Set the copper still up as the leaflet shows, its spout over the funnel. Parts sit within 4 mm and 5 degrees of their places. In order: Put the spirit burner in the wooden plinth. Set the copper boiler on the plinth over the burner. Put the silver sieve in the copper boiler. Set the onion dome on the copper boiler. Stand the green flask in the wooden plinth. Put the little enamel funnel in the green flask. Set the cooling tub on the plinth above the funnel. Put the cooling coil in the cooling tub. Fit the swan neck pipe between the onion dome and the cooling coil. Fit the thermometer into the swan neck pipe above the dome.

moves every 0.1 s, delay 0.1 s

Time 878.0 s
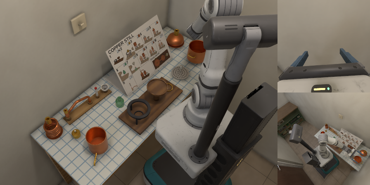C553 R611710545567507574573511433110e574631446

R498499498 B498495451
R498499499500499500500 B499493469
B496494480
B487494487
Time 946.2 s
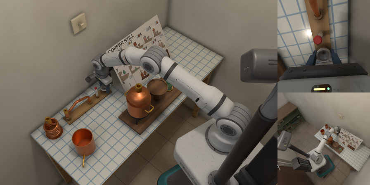C553 R454807491500600500432500573045e519699447

R503478495
R506480491
R508481489
R510482488
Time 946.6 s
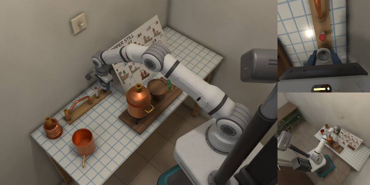C553 R455800489500600500432500573045e520692445

R512482488
R513483488
R514483489
R514483491
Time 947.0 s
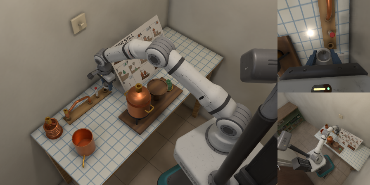C553 R459793485500600500432500573045e524681442

R515483493
R517483494
R520483496
R523483499
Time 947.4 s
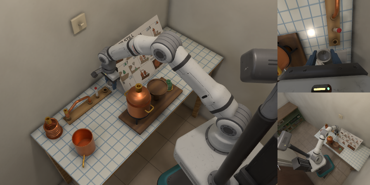C553 R466785481500600500432500573045e529672439

R527483501
R530484502
R534484503
R537484505
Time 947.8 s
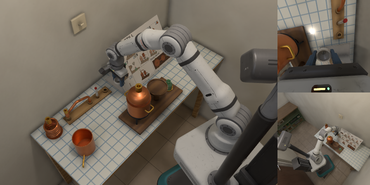C553 R475779481500600500432500573045e537663437

R542484507
R546485507
R549486508
R551488509
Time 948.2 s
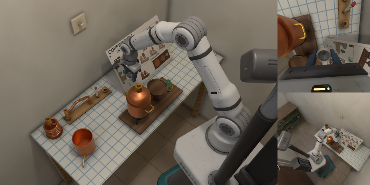C553 R495771484500600500432500573045e549653436

R551491510
R552494511
R552497511
R552501512500501499500
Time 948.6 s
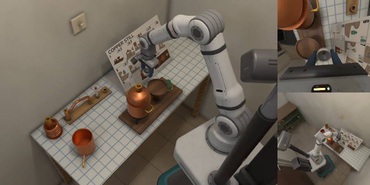C553 R516767488500600500432500573045e561646436

R550508511
R545515511
R536524508
R526529506
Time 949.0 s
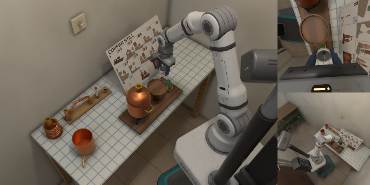C553 R538770493500600500432500573045e570644438

R514528504
R506524502
R502514500
hold
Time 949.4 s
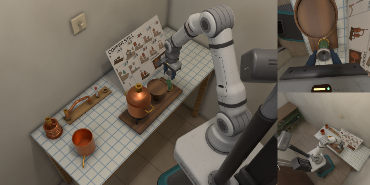C553 R545781494501600500432501573045e570648446

hold
hold
R499507501
R500514501502500501500
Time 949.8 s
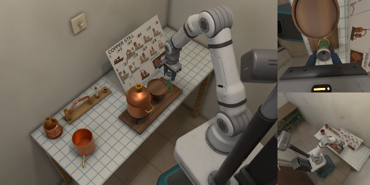C553 R545783494501600500432501573045e570649446

R500517501
R500516500
R500513500
R500509500
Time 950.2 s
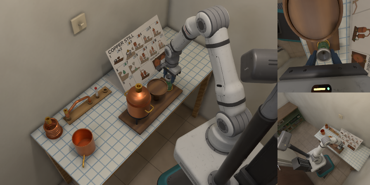C553 R545790494500600501432499574045e568652450

hold
R500501499
hold
hold
R500501500500500500513
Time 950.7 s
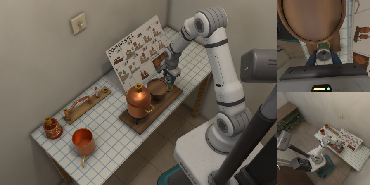C553 R545792494500600502432499574045e567653451

hold
hold
hold
hold
hold
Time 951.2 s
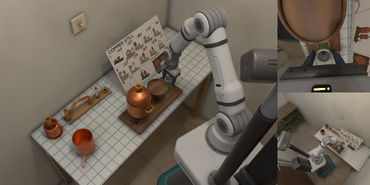C553 R545792494500600502432499574058e567653451

hold
hold
R500486500
R500472500
R498460499
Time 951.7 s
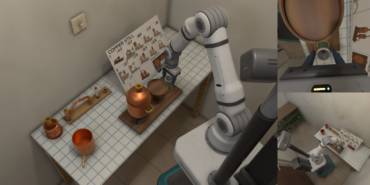C553 R545789495500600502432499574058e568652450

R495455497500499500500
R485452495499496500500
R476454492499494500540
R466460489500492500540
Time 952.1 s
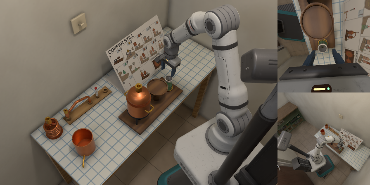C553 R541769493500600501429499571058e572643439

R460466486500491500540
R455472483500490500540
R453478481499489500535
R452483479499489500500
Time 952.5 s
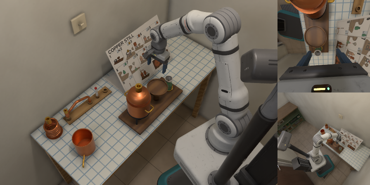C553 R523756487500600502420499561089e570640429

R452486477500488500500
R452489475500488500500
R452492474500487500500
R452495472499487500500
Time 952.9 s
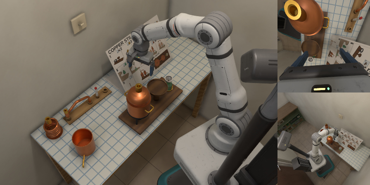C553 R503750477500600501411500546110e563641425

R453496471499486500500
R454498469500486500500
R455499468500486501500
R456501466499486501500
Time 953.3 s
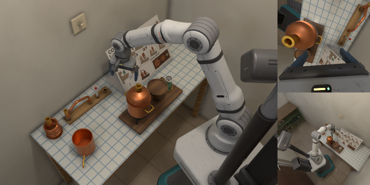C553 R482749464501600501404500526110e553644422

R458503465499486500500
R459505463500487500500
R460507462500487500500
R462508461499487500500
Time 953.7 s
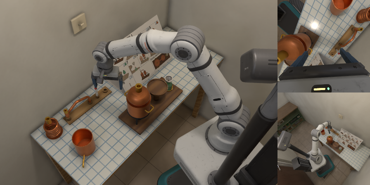C553 R464750449501600501400501507110e542649417

R463510460499487501500
R466512458500487501500
R468514457500488500500
R471518456500489500500
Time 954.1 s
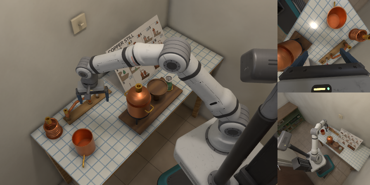C553 R449755431501600501401501487110e532656411

R473521456499490500500
R478525457499491500500
R481530460500491501500
R486535466500493501500
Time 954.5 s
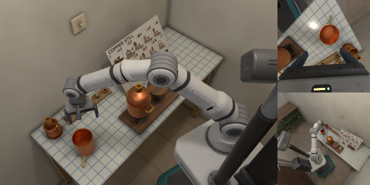C553 R438765413501600500404501473110e522664403

R491536473499494500500
R496534484
R498529492
R500517497
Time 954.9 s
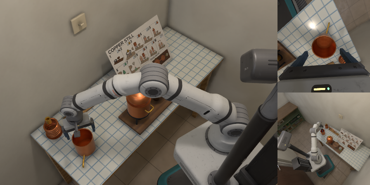C553 R435780403501600500406501466110e515673398

hold
hold
hold
hold
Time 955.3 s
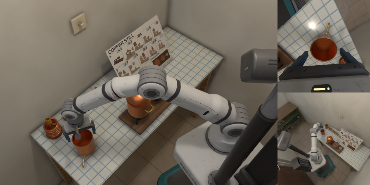C553 R435783403501600500406501466110e514675398

hold
R500508500
R500516500
R500521501
R500521501
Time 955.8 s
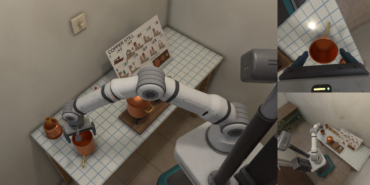C553 R435787403501600500406501466110e513677398

R500518500
R500514500
R500507500
R500502500
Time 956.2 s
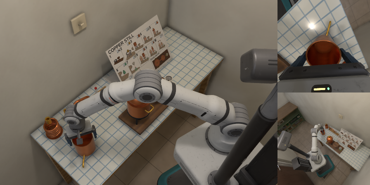C553 R435794403501600500406501466110e510681398

hold
R500500500500500500482
hold
hold
hold
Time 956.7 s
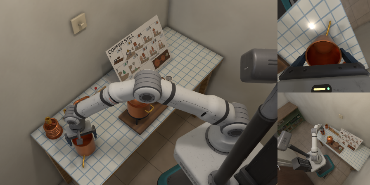C553 R435794403501600500406501466110e510681398

hold
hold
hold
R500499500500500500492
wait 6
R500489500
R501478500
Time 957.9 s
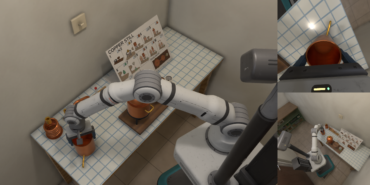C553 R435794403501600500406501466100e510681398

R501467500500498501500
R503461501500495500500
R504454503500492500500
R507449505500488500500
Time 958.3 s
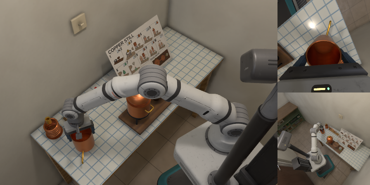C553 R435780403501600500408501461100e514674398

R510446508500485500500
R513446510500483500500
R515450512500482500500
R517453513500481500500
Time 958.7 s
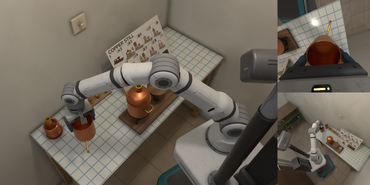C553 R440758407501600500419500441100e523663399

R519457514500481500500
R520460515500482500500
R521464516500482500500
R522467517500481500500
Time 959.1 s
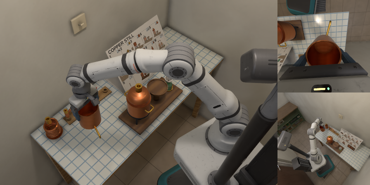C553 R448740413500600500438500421100e534652401

R523470518500481500500
R524471518500482500500
R525474519500482500500
R526476520501481500500
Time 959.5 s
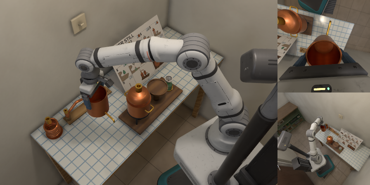C553 R458728421500600500462500407100e544645403

R526479521501481500500
R527480520500482500500
R528482521500482499500
R528484522500481499500
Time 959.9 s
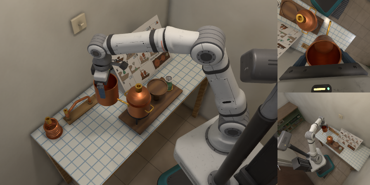C553 R469720430500600500489500401100e555639405

R528487522500481500500
R529489522500481500500
R530490523500482500500
R530492523500482500500
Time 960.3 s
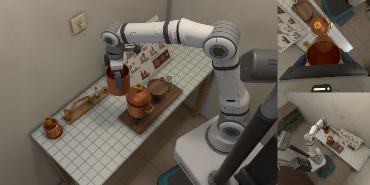C553 R481715439500600500518500402100e565635406

R531496524500481500500
R532498524500481500500
R532500525501481500500
R532503525501481499500
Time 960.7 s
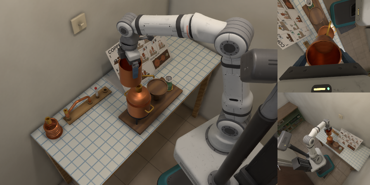C553 R495714450500600500544500410100e573633406

R533507525500482499500
R533511526500482500500
R534516526500481500500
R533521525500481500500
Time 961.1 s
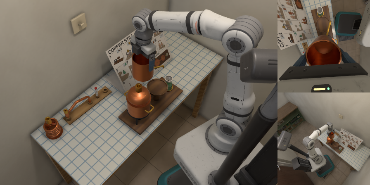C553 R509718461500600500567500426100e579631407

R531528524500481500500
R530535523501482499500
R526541520501483499500
R520545516500485500500
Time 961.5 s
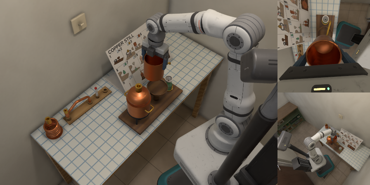C553 R521729470500600500583500444100e581632410

R513544510500487500500
R508541506500490500500
R504534503
R502526501
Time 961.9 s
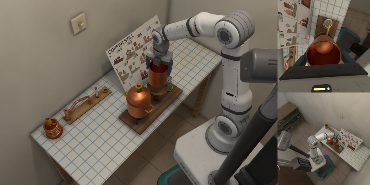C553 R527748475500600500592500461100e576634418

R501514500
hold
hold
hold
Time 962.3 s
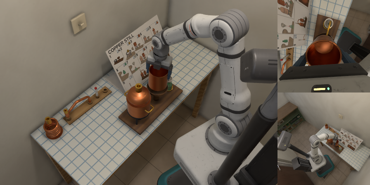C553 R528756475500600500592500462100e574636422

R500504499
R499510499
R499513499
R500512499
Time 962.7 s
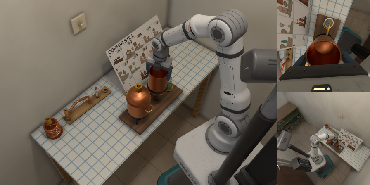C553 R527759475500600500592500462100e573637422

R501509499
R500506500
R500502500
hold
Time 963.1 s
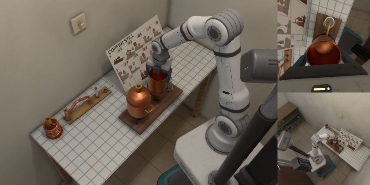C553 R527763475500600500592500462100e570638425

hold
R500500500500500500510
hold
hold
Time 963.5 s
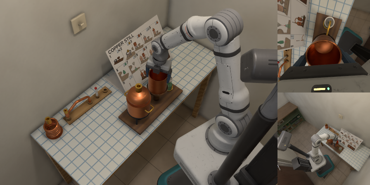C553 R527763475500600500592500462100e570638425

hold
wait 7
R500501500
hold
hold
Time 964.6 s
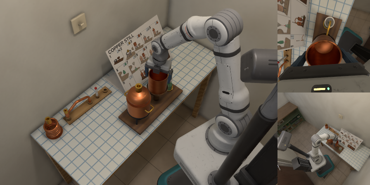C553 R527763475500600500592500462110e570638425

hold
R501487500
R500473500
R498462498
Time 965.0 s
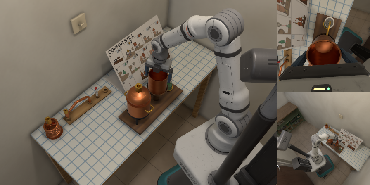C553 R527761475500600500592500462110e571638424

R493458496501499500500
R480461492503496501500
R467468486505493502460
R457479482507491502460
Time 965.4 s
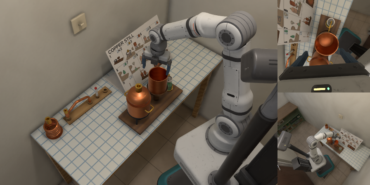C553 R522743472499600503594502465110e577634416

R452487481508489503460
R450493480508487503460
R450497480509486504460
R451500480510486504467
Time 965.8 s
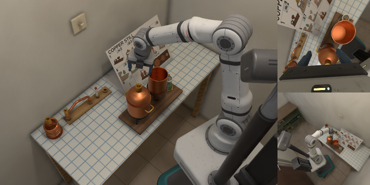C553 R501738464494599514598509483080e573633411

R452501481510486505500
R454503482510486505500
R455504484511486504500
R456505484511485504500
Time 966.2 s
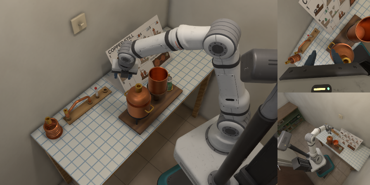C553 R481739456483595527599516505052e565635408

R457505483510485504500
R458505484510485505500
R458507484510486505500
R458507484510486504500
